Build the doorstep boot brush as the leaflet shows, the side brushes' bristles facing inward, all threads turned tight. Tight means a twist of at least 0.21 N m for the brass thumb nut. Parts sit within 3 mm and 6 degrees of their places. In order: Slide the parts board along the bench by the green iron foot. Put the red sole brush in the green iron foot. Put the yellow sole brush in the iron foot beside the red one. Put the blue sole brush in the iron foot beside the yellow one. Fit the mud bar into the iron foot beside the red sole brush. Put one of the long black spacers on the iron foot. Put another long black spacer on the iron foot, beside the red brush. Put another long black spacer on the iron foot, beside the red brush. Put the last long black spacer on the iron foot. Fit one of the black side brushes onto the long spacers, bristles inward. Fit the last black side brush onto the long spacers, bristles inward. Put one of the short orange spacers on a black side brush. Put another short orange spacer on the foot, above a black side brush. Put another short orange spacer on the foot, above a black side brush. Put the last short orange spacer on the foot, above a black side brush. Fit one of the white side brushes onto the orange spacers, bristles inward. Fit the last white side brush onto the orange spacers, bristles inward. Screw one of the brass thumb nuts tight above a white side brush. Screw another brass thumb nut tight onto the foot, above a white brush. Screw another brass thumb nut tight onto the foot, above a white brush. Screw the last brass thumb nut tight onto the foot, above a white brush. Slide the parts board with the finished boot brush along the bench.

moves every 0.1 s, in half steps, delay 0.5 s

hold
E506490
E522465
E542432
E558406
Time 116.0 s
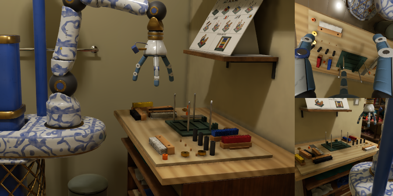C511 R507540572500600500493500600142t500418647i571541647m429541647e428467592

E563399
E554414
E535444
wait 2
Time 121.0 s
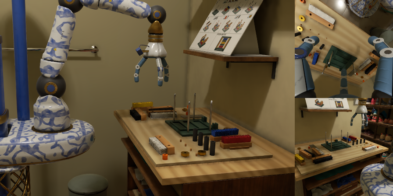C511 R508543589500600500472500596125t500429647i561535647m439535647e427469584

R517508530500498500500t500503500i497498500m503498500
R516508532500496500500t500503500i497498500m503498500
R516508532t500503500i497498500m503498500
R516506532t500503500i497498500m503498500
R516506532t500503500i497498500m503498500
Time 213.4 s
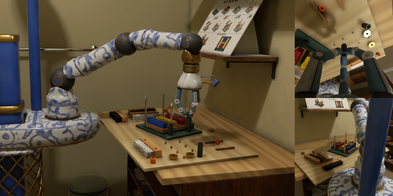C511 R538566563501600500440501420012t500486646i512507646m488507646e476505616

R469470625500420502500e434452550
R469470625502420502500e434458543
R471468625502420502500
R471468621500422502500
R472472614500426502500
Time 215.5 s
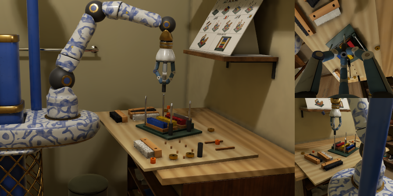C511 R520553636497600501584503445012t500486646i512507646m488507646e442477645

R500500500t500509495i489493493m510495495
hold
R500504500
R498522500
R500544500
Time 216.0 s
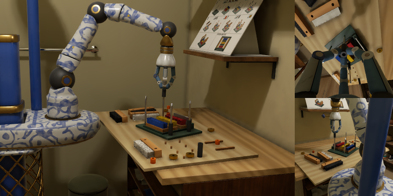C511 R520557636497600501584503445012t500486646i512507646m488507646e443477646

R502566500
R500580500
R500588500
R500586500
R500572500
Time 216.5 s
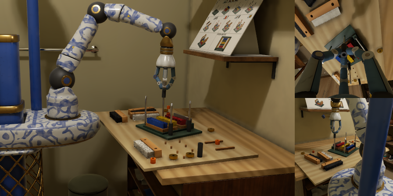C511 R520560636497600502584503445012t500486646i512507646m488507646e444478646

R500554502e520518515
R500530500
hold
hold
hold
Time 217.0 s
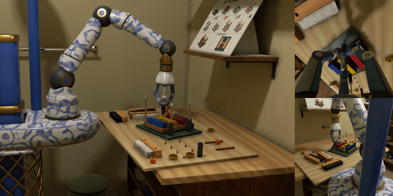C511 R520581636497600501584503445012t500486646i512507646m488507646e451483649

Rt500505498i494497498m505497498
R500498500t500501500i499500500m501500500
Rt500499500i501500500m499500500
R500494500t500498499i501500499m499501499
R500476500t500498499i502501499m498501499
R500450500t500497500i502501500
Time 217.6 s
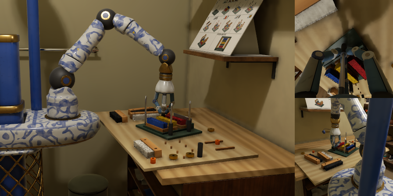C511 R520587636497600501584503445012t500486646i512507646m488507646e452484650

R500414500t500497500i503502500m497502500
R500388498t500497501i503502501m496502501
R500388498i503502501m497502501
R503406492t500496501i504502501m497503501
R508442465498500500500t500495500i505503500m495503500
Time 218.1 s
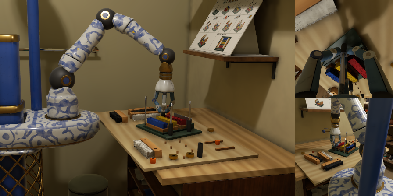C511 R520585636497600501584503445017t500483645i514508646m486508646e451483650

R516474433498498498500t500495500
R524496402498496496500
R528504383497494496500
R529506373495494493500
R530506371495496493500e545524463
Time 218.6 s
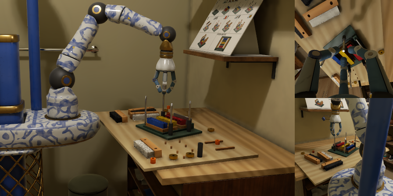C511 R520558635498600501584502445028t500478647i519511647m481511647e443477645

R530506369495496493500e547528459
R530506369495496493500e548532451
R530506371495496493500
R530506371495496493500
R530506371495494493500
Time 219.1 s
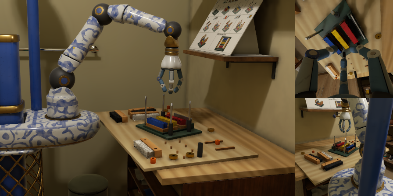C511 R527557607502600499586498449036t500474647i522513646m477513646e453481636

R530506369495494491500
R531506373495496491500
R531512377495496493500
R531530393495496493500
R529550411
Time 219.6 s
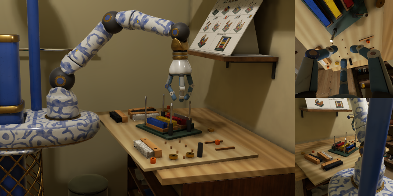C511 R535559573506600495588492452036t500474647i522513646m477513646e465491620

R527576439497498496500
R527594459
R523584479
R517562490
R508534497
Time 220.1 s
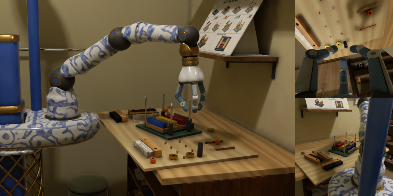C511 R542562544511599493589487456036t500474647i522513646m477513646e472506600

R504512500
hold
hold
hold
R498512502
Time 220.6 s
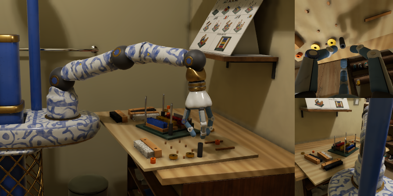C511 R548583534512599492589485457036t500474647i522513646m477513646e476523589

R496524503t500503500i498499500m502499500
R498530504t500502500
R498526502t500505499i494496498m506497498
R498516500t500504500i497498500m503498500
Rt500504500i497498500m503498500
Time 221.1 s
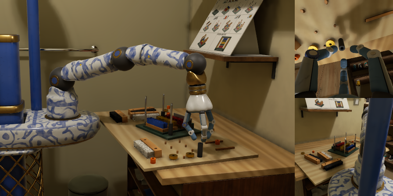C511 R548585534513599492589485458036t500474647i522513646m477513646e476523590

Rt500504501i498499501m502499501
Rt500504500i497498500m503498500
Rt500505500i496498500m504498500
Rt500505500i496498500m504498500
Rt500505500i496498500m504498500
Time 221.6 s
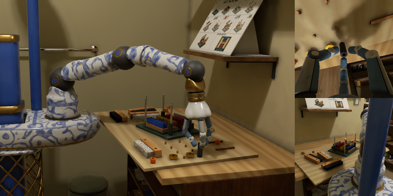C511 R548590535513599492589485458025t500480646i518510646m482510646e477522591

Rt500500499i498499500m504498500
Rt500503498i497498498m503498498
Rt500507496i492495495m508496495
Rt500510495i488493493m511494493
R500496502
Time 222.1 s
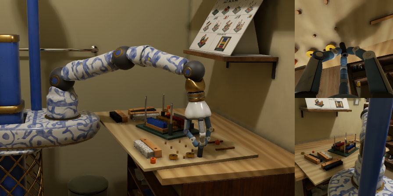C511 R548590535513599491589485457015t500486647i514508647m486508647e477522591

R498474502t500509496
R495446505
R488418517500496500500
R478406532500492500500e485434539
R465414556500486500500
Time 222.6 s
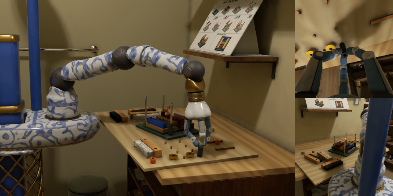C511 R548590535513599492589485457013t500487646i513507646m487507646e477522591

R454434581500478502500
R445452604502470502500
R440464616502466504500
R435470619502464504500
R435470619502464504500
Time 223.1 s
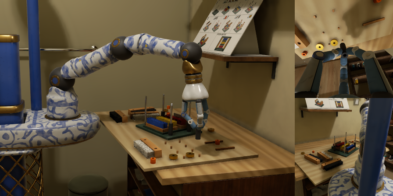C511 R544571541514599492591484463012t500487646i513507646m487507645e473508599

R435470619502464502500
R437470619502464502500
R437470619502464502500
R435468619500464502500
R435468619500466502500
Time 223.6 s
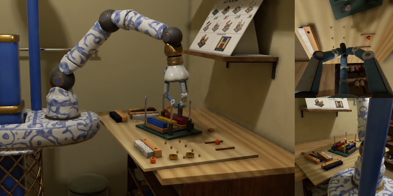C511 R528560570515599496598485490012t500487646i513507646m487507645e455482620

R438470617500466502500
R443472610502466500500
R448476597502470500500
R464492566502480500500
R481508538500488502500
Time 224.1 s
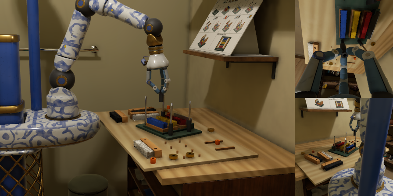C511 R511552600515599501597485521012t500487646i513507646m487507645e428469627

R494510515
hold
R500500500502500500500i488493493
R500500500
hold
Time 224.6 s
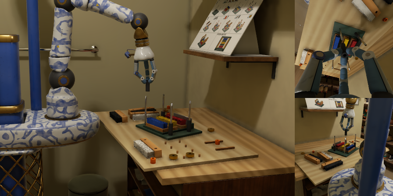C511 R500549621515599504590484541012t500487646i513507646m487507645e411466625

hold
R498506498502500500500
R498514498502500502500
R498516498502500502500
R498516498502500502500
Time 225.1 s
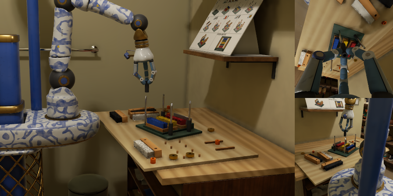C511 R500549622515599505589485542012t500487646i513507646m487507645e412466625

R498518498
R498518500
R500518500
R500516500
R500510500
R500504500
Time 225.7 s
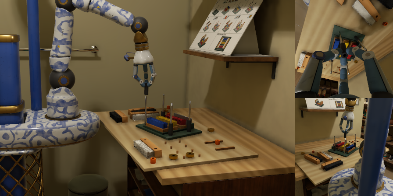C511 R499553621513599506590485542012t500487646i513507646m487507645e413466626

hold
hold
R500500500
R500496500
R500498502
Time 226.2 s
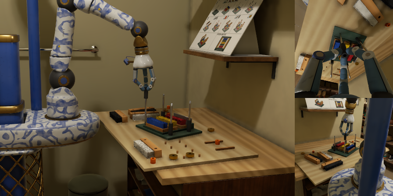C511 R499557621513599506590485542012t500487646i513507646m487507645e414467626

R500500502
R500502500
R500502498
R500502498
R502502498
R502502500
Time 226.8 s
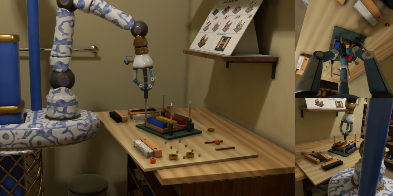C511 R499556621513599506590485542012t500487646i513507646m487507645e414467626

R502504502
R498504502
hold
R498502500
R500502500
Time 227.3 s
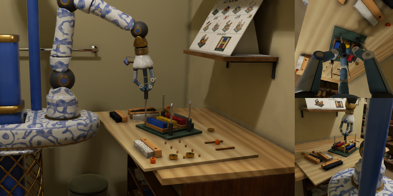C511 R499557621513599506590485542012t500487646i513507646m487507645e415467626

hold
hold
hold
R500522500
R500546500
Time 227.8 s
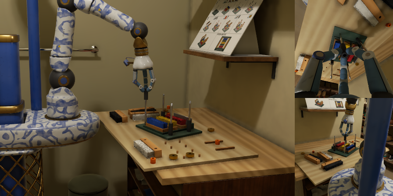C511 R499558621513599506590485542012t500487646i513507646m487507645e415467626

R500566500
R500578500
R500586500
R500584500
R498570500
R498552500
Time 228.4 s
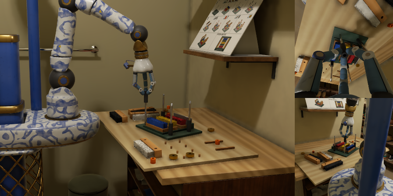C511 R499564621513599506590486542012t500487646i513507646m487507645e419467627

R498528500
R500510500
hold
hold
R500498502t500506497i491495495m508496496
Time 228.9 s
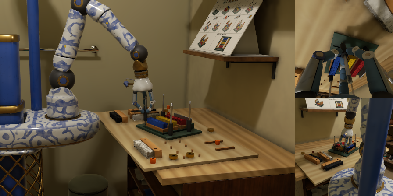C511 R499585621513599506590486542012t500487646i513507646m487507645e431470631

R500496502t500502499i497498499m503499499
Rt500499500i501500500m499500500
R500494500t500499500i501501500m499501500
R500478500t500498500i502501500m499501500
R500454500t500498500i502501500m499501500
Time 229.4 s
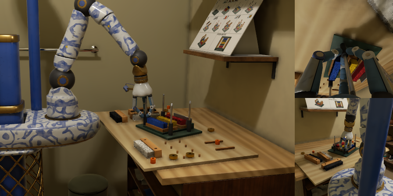C511 R499587621513599506590485542012t500487646i513507646m487507645e431470631

R500420500t500495500i504502500m496502500
R500396500t500495500m496502500
R500392498t500496500m498502500
R500404500500502500500
R502442516502510502500t500499500m500501500
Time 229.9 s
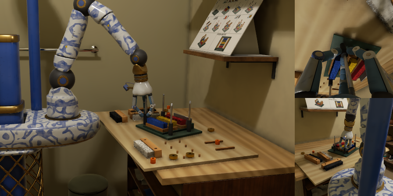C511 R499585621513599506590485542017t500485646i514508646m485508646e430470631

R500480534502522504500t500496500i503502500m497502500
R502512555503536506500t500491500i508505500m492505500
R498528568503546506500t500486501i512507501m488507501
R499536572503550506500t500484501i515509501m485508501
R497536574503550508500t500483500i516509500m484509500
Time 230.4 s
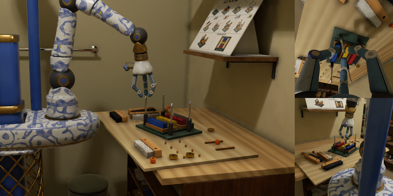C511 R499559622514599506590485540026t500479646i518510646m482511646e415467626

R497536574503550506500t500483500i516509500m484509500
R497538572503550506500t500486500i514508500m487508500
R497538572503550506500t500491500i509505500
R499536574503550506500e529510542
R499536574501550506500e527512547
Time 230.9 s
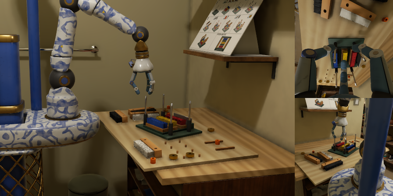C511 R499564637510599504599490505058t500462647i532518647m468518647e419467630

R499536574502550504500
R499536572502550504500
R497536572500550504500
R497536572500548504500
R500536570500546504500
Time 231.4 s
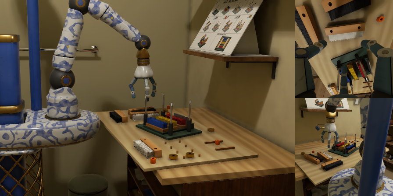C511 R498574657505600502592496461093t500445647i547527647m453527647e427470640

R500538550500536504500
R499536528500520502500
R499522510502508500500
R500508504
hold
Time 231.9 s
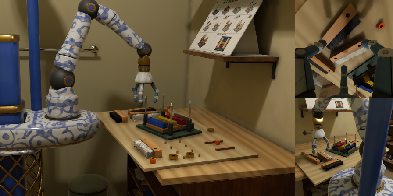C511 R497584676502600500566499425094t500445647i548527647m453527647e434475653

hold
R501510494500504500500
R501520492500506500500t500503500i498499500m502499500
R501526494500506500500t500502500i497499500m502498500
R500524496t500507499i491495499m508495499
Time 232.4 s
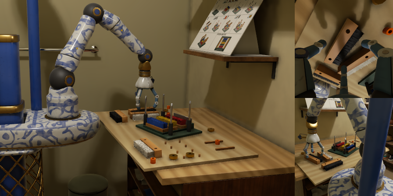C511 R497590682500600500555500417094t500445647i548527647m453527647e436478657

R500516498t500503500i497498500m503498500
Rt500504500i496497500m504498500
Rt500505500i496497500m504498500
hold
Rt500505500i496498500m504497500
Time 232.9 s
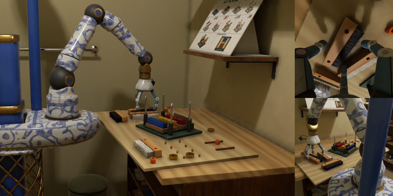C511 R497594681500600500552500415089t500447647i545526647m455526647e438479659

Rt500499500i496498500m504497500
Rt500499500i501500500m504497500
Ri501500500m504497500
Rt500501500i499499500m501499500
Rt500508499i490494498m507495498
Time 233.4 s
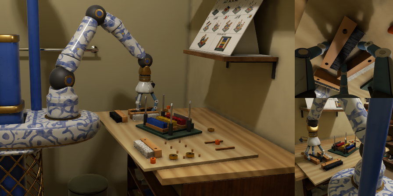C511 R497595680500600500552500415073t500455647i538522647m462522647e439480659

Rt500515498i483490496m515491496
R500496498t500518496i481488494m519489494
R500478498t500518496i487489496m514489495
R500456496t500520496i487489495m513488495
R504432482i490489496
R513418461m509488496
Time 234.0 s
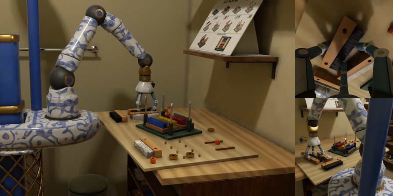C511 R497595680500600500552500415064t500454647i531520646m469520646e439480659

R522418434500498500500
R527428413500496500500i493488497m507487497
R530436401
R532438399500496500500i493487496m507486496
R532438399498496500500
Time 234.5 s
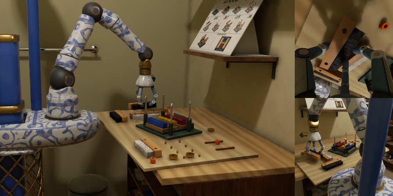C511 R498583677500600500552500415054t500455647i523519644m477519644e434475653

R530440399498496502500
R530438399i491489496m510489495
R532438399500496500500
R530442403
R527450411498498500500
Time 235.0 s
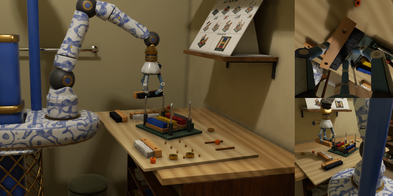C511 R506565652501600501555500417054t500455647i523519644m477519645e431471641

R522478430498498500500
R516508450
R509532473m507488496
R503540490
R500528500
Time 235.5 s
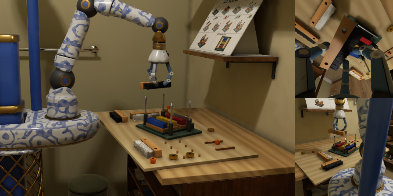C511 R514550626500600500558500418053t500455647i523519644m478519644e434472636

hold
hold
hold
hold
R492504513502498502500
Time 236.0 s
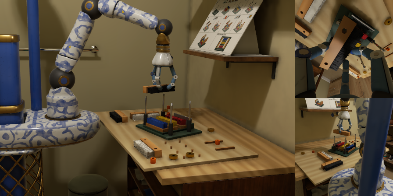C511 R516556619500600500558500419053t500455647i522519644m478519644e439473635

R485510522503498504500
R485510520504498502500
R493508509
R498508502
R500510500i493488496m506487496
R500514500
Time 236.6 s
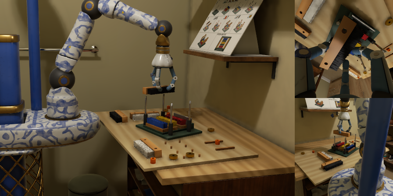C511 R515556621499600500559501419053t500455647i522519644m478519644e438473635

R500518500
R500520500i492489496m508489496
R500518500
R500512500
hold
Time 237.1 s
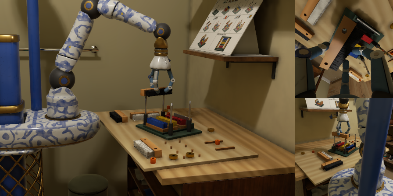C511 R514559623499600502559502419053t500455647i522519644m478519644e438473636

R498502498500500500500
R498502498
hold
R498496498
R498492498m505488497
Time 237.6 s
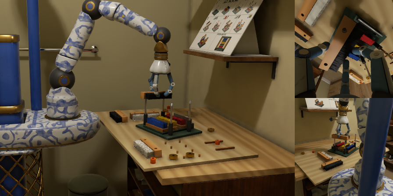C511 R514563623498600502559502419052t500455647i522519644m480519643e439474636

R498492500
R500498502
R498500500
R498502498
R500502496
hold
